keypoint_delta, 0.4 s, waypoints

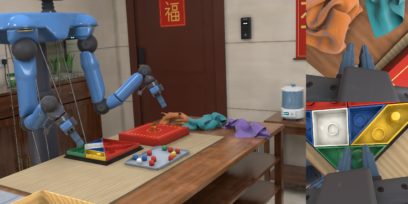R -363 485 1784, 50 85 16, 30 0 -95, 22. L 36 434 2312, 44 90 1, -2 2 -100, 13. Base. Camera 1386, -1 18 98, 100 6 0

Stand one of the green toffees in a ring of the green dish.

R500519499507500479494500520 L500500500 B500500500
